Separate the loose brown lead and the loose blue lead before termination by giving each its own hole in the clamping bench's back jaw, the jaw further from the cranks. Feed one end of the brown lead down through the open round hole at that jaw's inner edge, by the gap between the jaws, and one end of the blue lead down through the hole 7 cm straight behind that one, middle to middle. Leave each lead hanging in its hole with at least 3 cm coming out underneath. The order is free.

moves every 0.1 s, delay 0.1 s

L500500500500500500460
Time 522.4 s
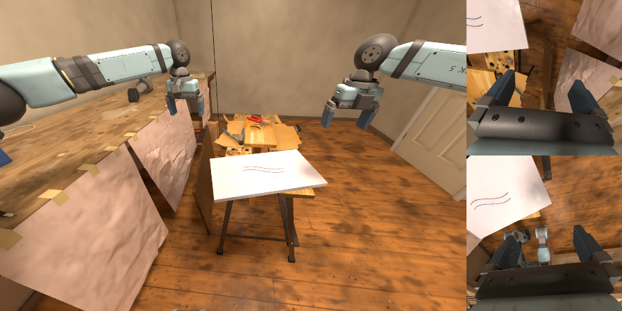C535 R584550357500600500600500490094e649517282 L459551387500600500400500509094e385519322

L505502499500498500460
L513506498500494500460
L523510496500490500460
L532514495500486500460
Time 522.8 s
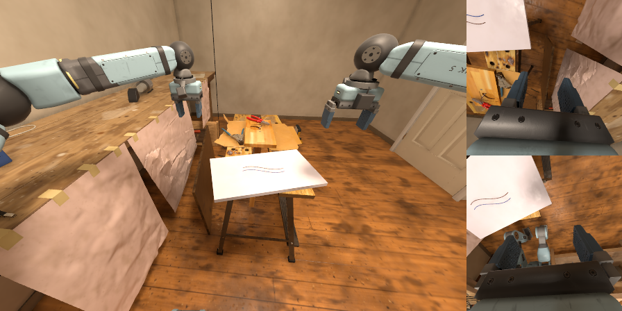C535 R584550357500600500600500491094e649517282 L465554386500600500400500501036e388520323

L536516494500484500477
L538517493500483500500e524500509
L538516493500483500500
L538516494500483500500
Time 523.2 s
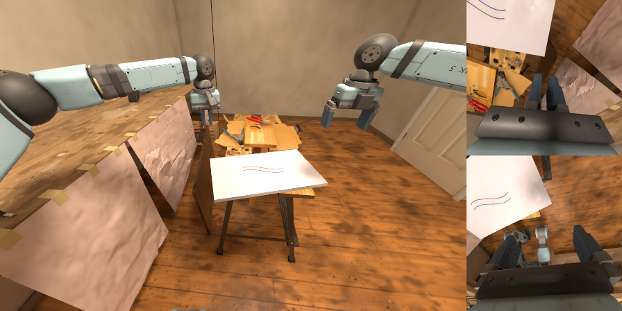C535 R584550357500600500600500491094e649517283 L481561383500600500403500475013e398521327

L539517494500483500500
L538517493500483500500
L538517493501482499500
L538516494501483499500e530503506
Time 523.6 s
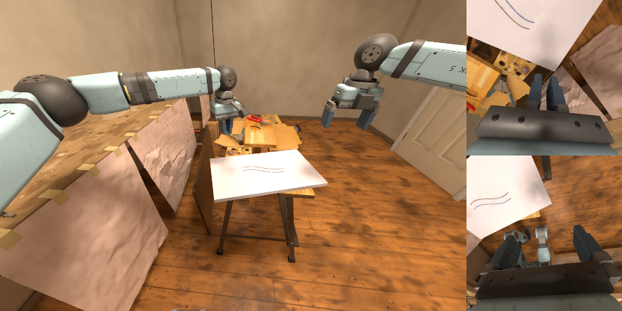C535 R584550357500600500600500491094e649517282 L498569381500600500413500450013e411524331

L538517493500483500500
L538517493500483500500
L536517494500483500500
L533517494500483500500
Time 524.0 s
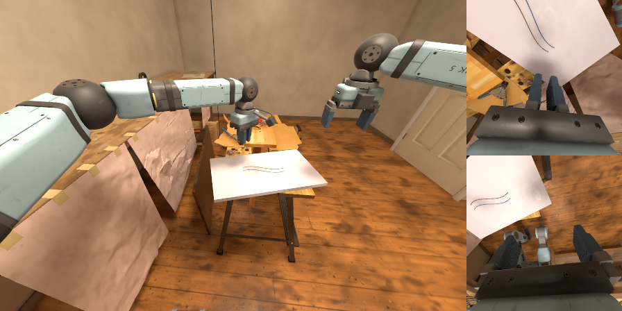C536 R584550357500600500600500491094e649517282 L515576378500600500429500429013e425527333

L531518494500483499500e527505501
L527519495501483499500e525506501
L525522496501483500500e524509500
L525526496500483500500
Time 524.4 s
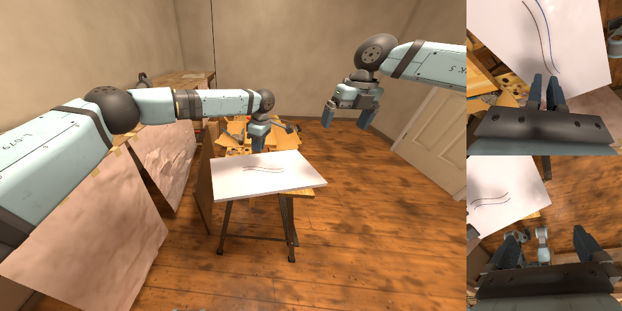C535 R584550357500600500600500491094e649517283 L527585375500600500451500413013e437530333

L522530497500483500500
L515534497500484500500
L509530498500487499500
L503523499500491499500
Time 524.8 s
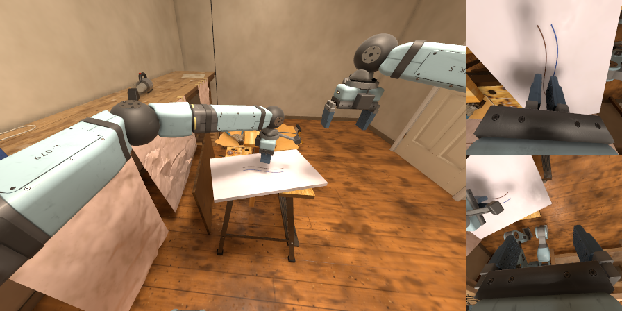C536 R584550357500600500600500491094e649517282 L535599374500600500473500404013e445538333

L500513500501495500500
L500505501
L500500500500500500500
hold
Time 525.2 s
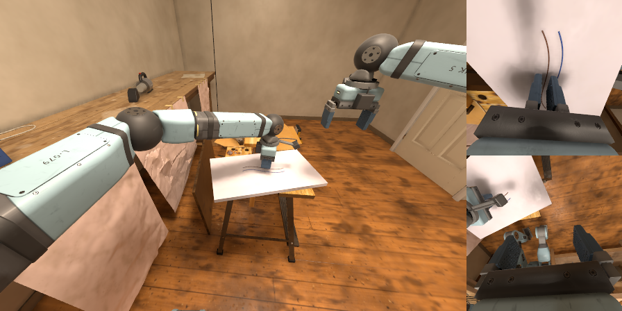C535 R584550357500600500600500491094e649517283 L535602374500600500477500403013e445540333

L500500500
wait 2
L500501499
L500502499
L500503499
L500504499
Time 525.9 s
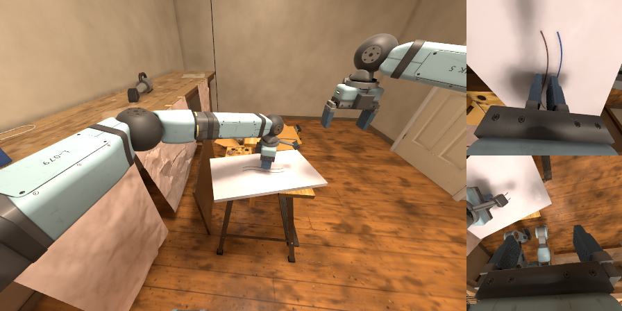C535 R584550357500600500600500491094e649517282 L535603374500600500477500403013e445541333

L500504500
L500505500
L500506500
L500506500e501499500
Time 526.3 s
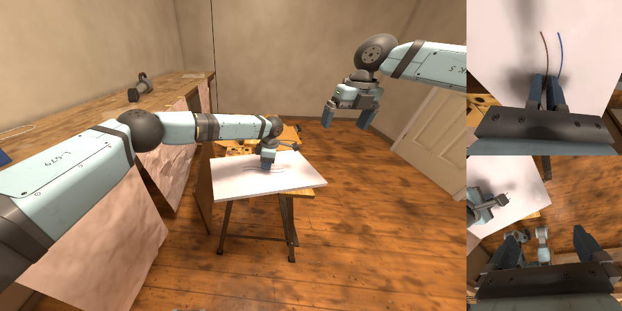C535 R584550357500600500600500491094e649517282 L535605374500600500477500403013e445542333

L500505500
L500507500
L500500500
hold
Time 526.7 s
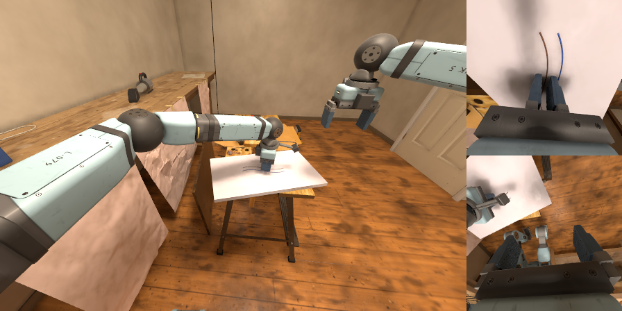C535 R584549357500600500600500491094e649517283 L535605374500600500477500403012e445541333

hold
hold
hold
hold
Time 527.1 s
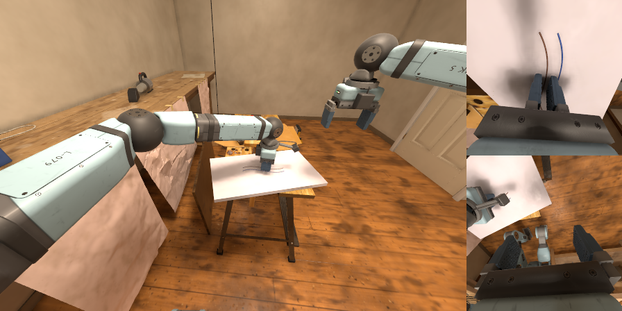C535 R584549357500600500600500491094e649517282 L535605374500600500477500403013e445541333

L500500500500499500487
hold
hold
hold
hold
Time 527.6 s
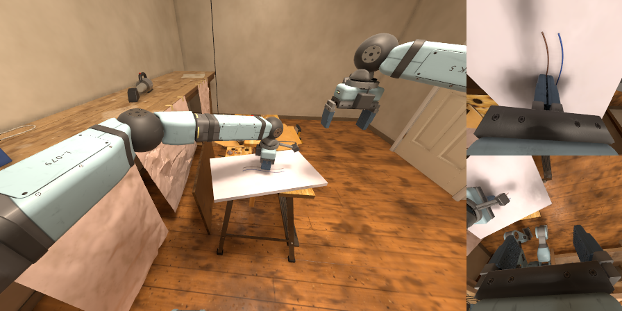C535 R584550357500600500600500491094e649517282 L535605374500600500478500402001e445541333

hold
L500492502500500496500
L500483504501499492500
L500477509503499488500
L501477515503498485500
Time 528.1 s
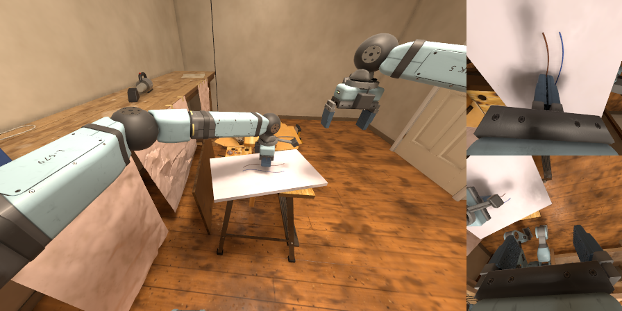C535 R584549357500600500600500491094e649517283 L535599376511599502479505402001e440540334

L501480521503498484500
L501484525503498483500
L500485527503498483500e483505501
L499486527504498483500
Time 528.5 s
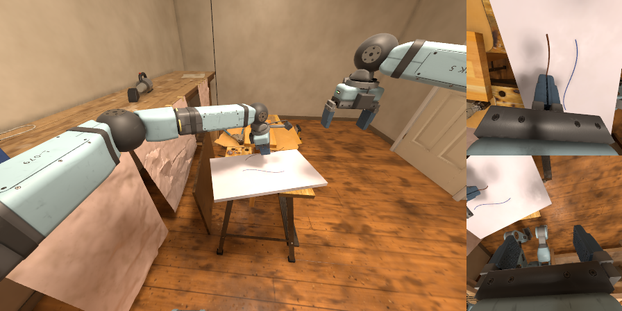C535 R584549357500600500600500491094e649517282 L535591386536593507484514402001e432541334

L499486528504497483500
L498488527503498483500
L496489528503498483500
L497489527504498483500
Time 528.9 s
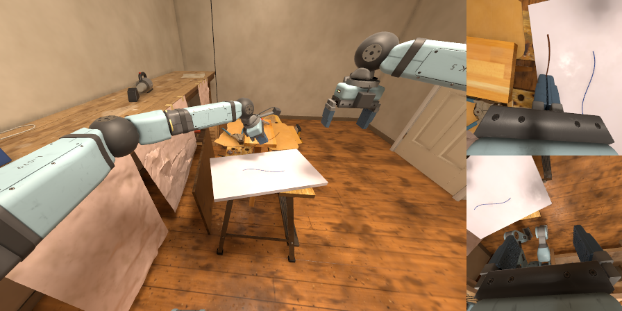C536 R584549357500600500600500491094e649517282 L534585398558580513493522403001e426548334

L496489526504498483500
L495490525503497482500
L494493523503497482500
L493497520504498483500e493523495
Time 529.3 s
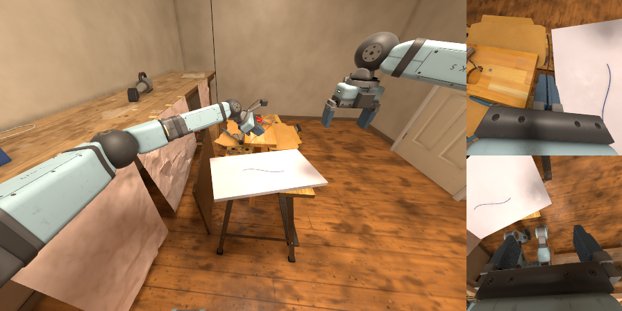C535 R584549357500600500600500491094e649517282 L532580410576561520503527404001e423557333

L492502515504498484500e492525494
L491506511503498485500e492527493
L492509506502498488500
L495508502502499492500
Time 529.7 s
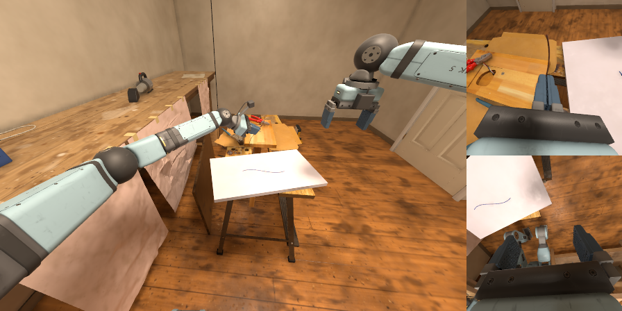C536 R584550357500600500600500491094e649517282 L528583415587542525512530405001e420568330

L498505499501500496500
hold
hold
hold
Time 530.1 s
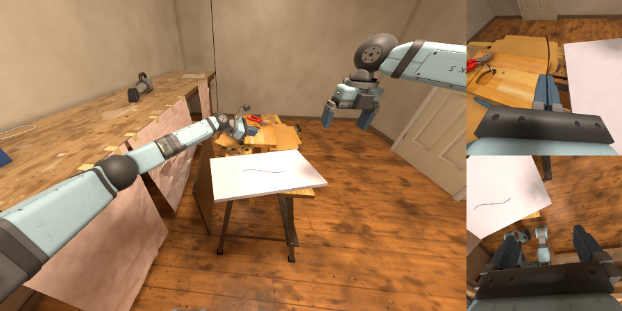C535 R584550357500600500600500491094e649517283 L528584415589539525513530406001e419571329

L497500498
L494501495
L493503495
L495504496
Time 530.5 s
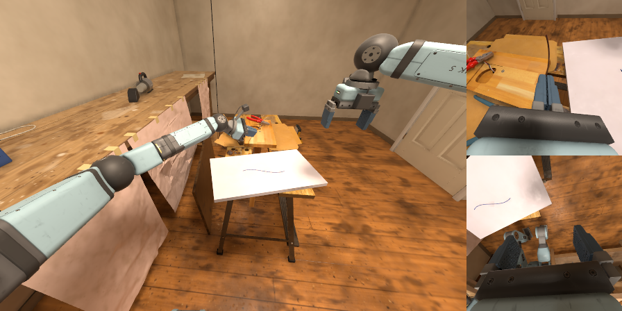C535 R584550357500600500600500491094e649517283 L526585413589539525513531406001e416572329

L500505499498499503500
L504506502496498507500
L508508504495496510500
L509512506494496512500
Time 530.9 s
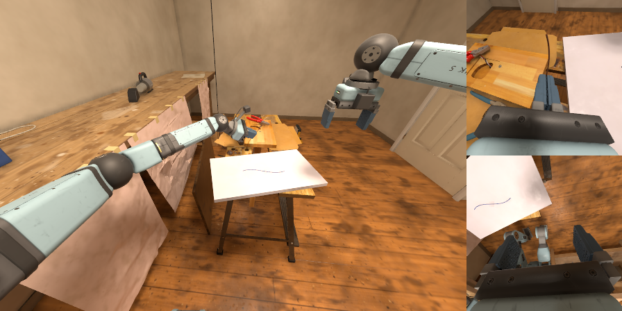C535 R584550357500600500600500491094e649517283 L527588414584548526514527405001e418568330

L507513506493497511500
L503514504493497508500
L499516501493498504500
L497517501492500501500
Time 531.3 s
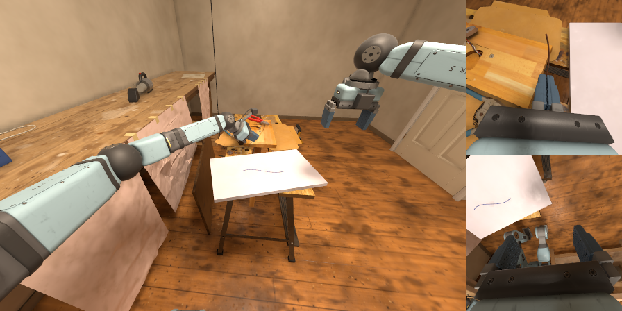C535 R584550357500600500600500491094e649517283 L529594415576560523515518403001e425564332

L495519501490500503500
L494518501490500506500
L494513499493502510500
L492510498497506513500e513485503
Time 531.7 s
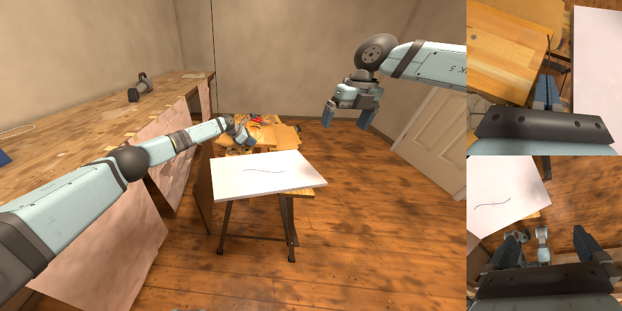C536 R584550357500600500600500491094e649517282 L526602415571569513512506401001e431564332

L493506498500508514500
L493503498501508515500
L494503498503507516500
L495503498505506516500
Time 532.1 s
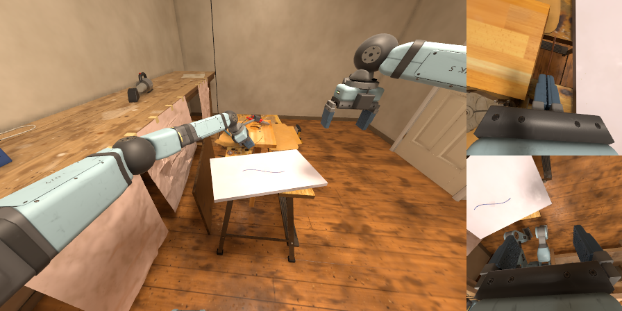C535 R584550357500600500600500491094e649517283 L523604415554584507499509400001e436557333

L496503499506506516500
L497504499505506516500
L497503499505504517500
L498503500506503517500
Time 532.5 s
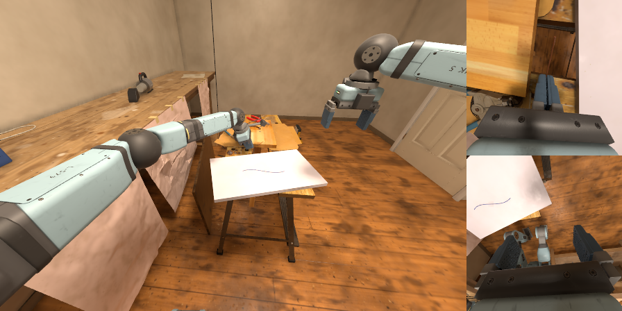C536 R584550357500600500600500491094e649517282 L522605414533594511488516402001e442552333

L501503499506503516500
L503504499506502514500
L505505499505501511500
L505503499503501508512
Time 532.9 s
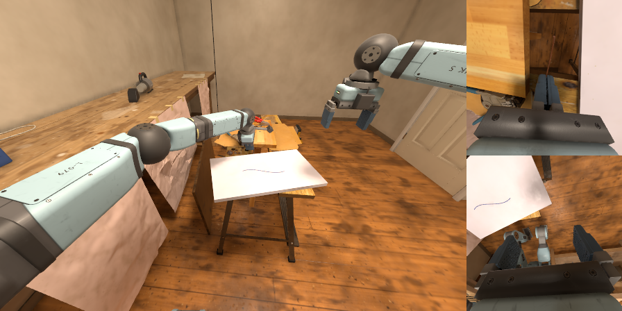C535 R584550357500600500600500491094e649517283 L523607414513597519481521404001e450549332

L503501499
hold
hold
hold
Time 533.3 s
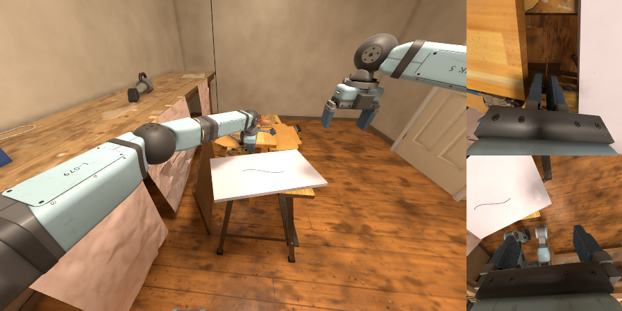C535 R584550357500600500600500491094e649517282 L524608413510598520479521404013e452549331

hold
hold
hold
hold
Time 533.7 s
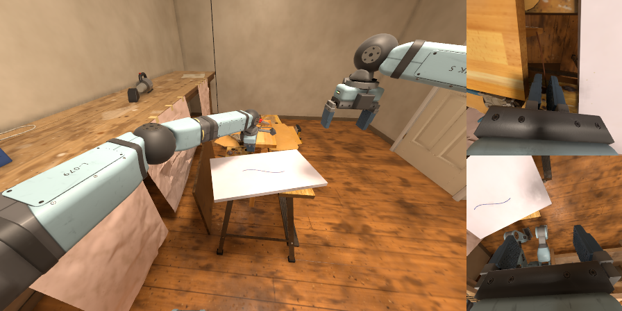C535 R584550357500600500600500491094e649517282 L524608413510598520479521404013e452549331

hold
hold
hold
hold
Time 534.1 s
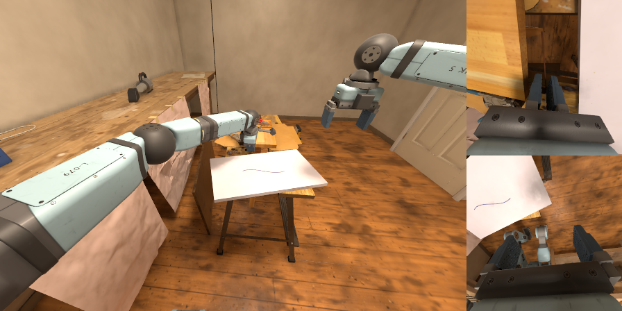C535 R584550357500600500600500491094e649517282 L524608413510598520479521404013e452549331

L500490500499500501500e503492500
L501480497498500502500e502486500
L504474486497500502500e494481502
L506476475495500502500
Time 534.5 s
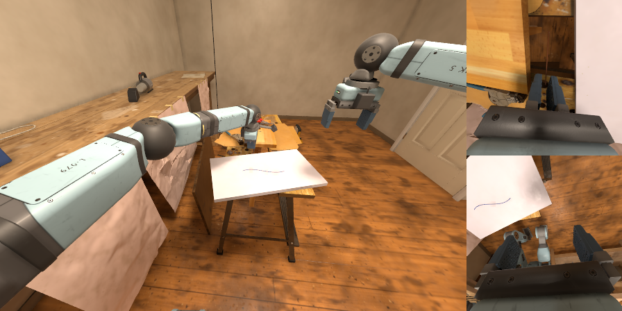C536 R584549357500600500600500491094e649517282 L524600411508598517479518404013e451543332

L508485464495500502500
L511495456495500502500
L512500454495500502500
L512501454496500502500e491493502
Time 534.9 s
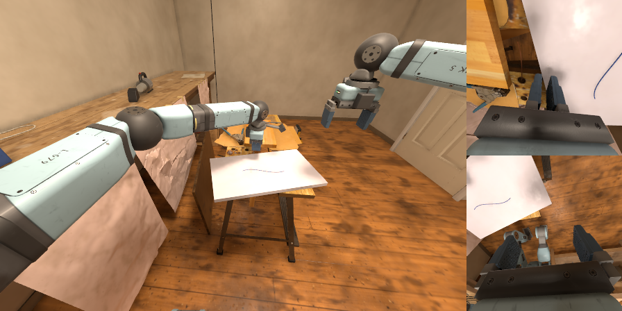C536 R584549357500600500600500491094e649517282 L529596393505599510479511403013e444539333

L512501454496501502500e493493501
L511501455495501503500e496495500
L510506461495500502500
L508513469495500502500
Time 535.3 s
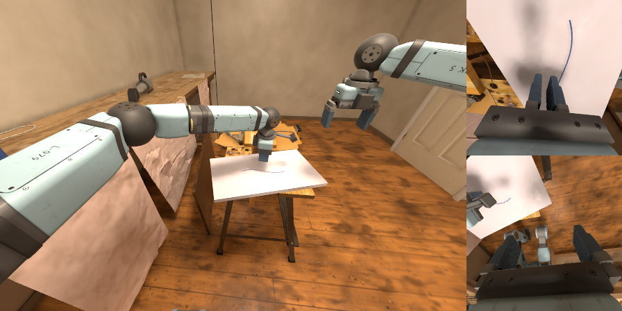C535 R584550357500600500600500491094e649517283 L533597374501600504478505403013e441538334

L504517481496500502500
L502517492497500501500
L501510498
hold
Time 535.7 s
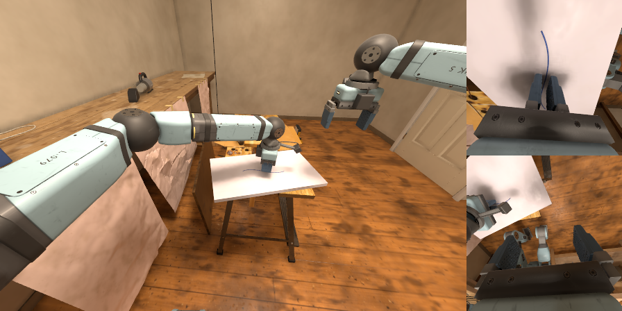C536 R584550357500600500600500491094e649517282 L535604369500600500478500403013e443542333

hold
L499502500
L499504499
L499504499
L499504500
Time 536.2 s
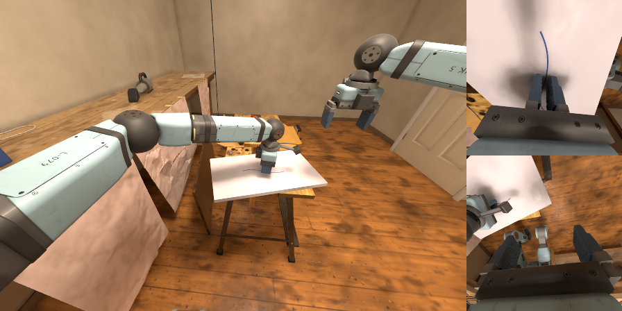C536 R584550357500600500600500491094e649517282 L534605368500600500478500403013e442542333

hold
hold
L500501500500501500487
hold
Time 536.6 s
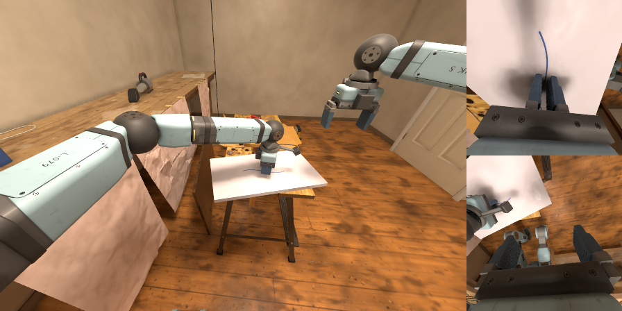C535 R584550357500600500600500491094e649517283 L534605369500600500477500403013e442543333

L500501500500500500500
hold
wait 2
L500492502501500496500
L499482505502499492500e484492502
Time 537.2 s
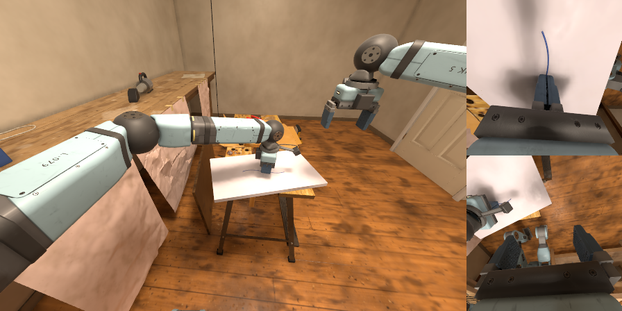C535 R584550357500600500600500491094e649517283 L534605368501600500477500403001e441542334

L497476510502499488500e479493502
L495477516502499485500e475497502
L493481523502499483500
L490484529503499483500
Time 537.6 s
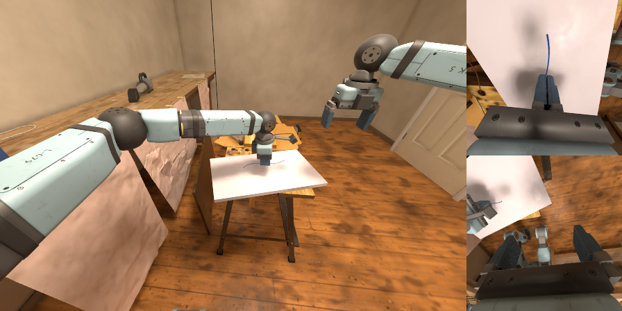C535 R584550357500600500600500491094e649517282 L533595374520598503479508402001e430541334

L489486530503499483500
L489486531503499483500
L488487531503499483500
L487487530503499483500
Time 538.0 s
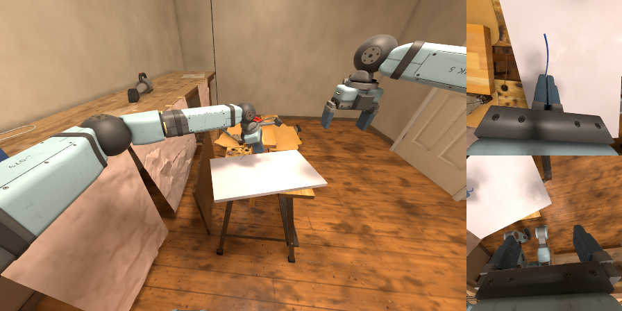C535 R584550357500600500600500491094e649518283 L528589388545589508484517403001e420547334

L485488530502499482500e483515498
L485489530503499482500
L484489530503499483500
L484489529503499483500
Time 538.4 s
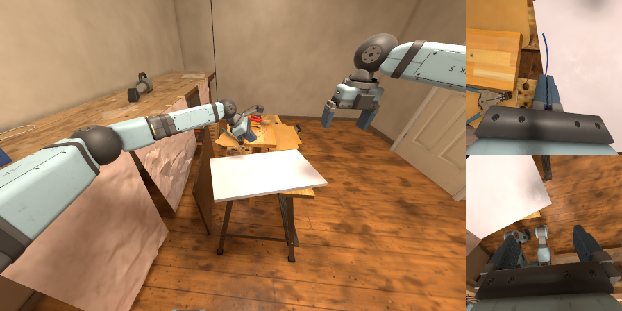C536 R584550357500600500600500491094e649517282 L521583401567574512491524403001e413554332

L483492527503499483500
L484496524503499483500
L486502519502499483500
L487507513502499485500
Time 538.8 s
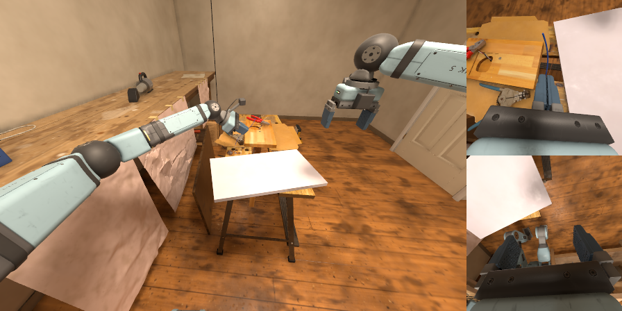C535 R584550357500600500600500491094e649517282 L514580413583553516499529404001e410566329

L490509507502499488500
L494509502502500492500
L497505500501500496500
hold
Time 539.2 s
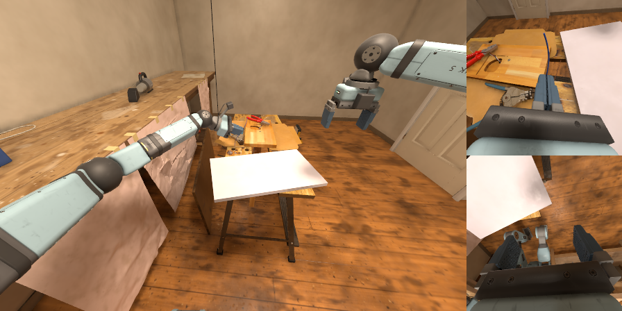C536 R584550357500600500600500491094e649517282 L510584415590539517505531405001e409574327

L500500500
hold
hold
hold
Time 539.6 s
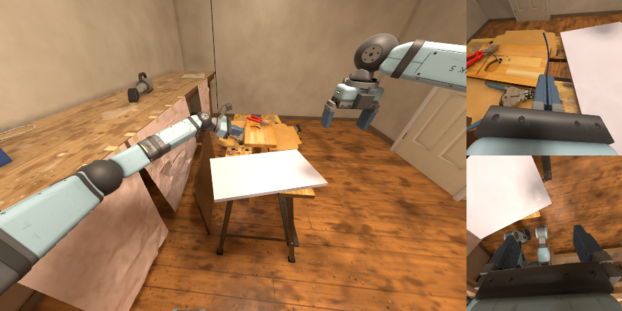C536 R584550357500600500600500491094e649517282 L510584415591539518505531405001e409574327

hold
L497503497
L494507495
L497509498499499503500e495496500
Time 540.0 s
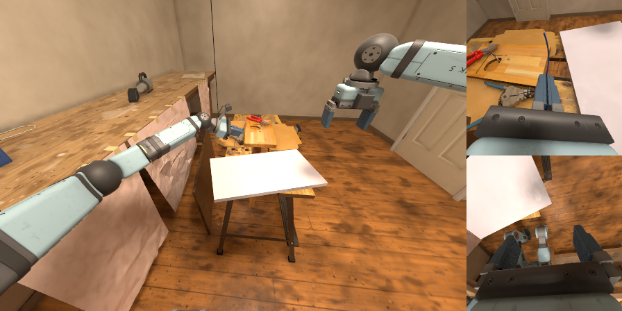C535 R584550357500600500600500491094e649517283 L509585414590539518505532405001e407575326

L504509501497498507500
L509509503496497511500
L508513504495497513500
L503515504493497509500
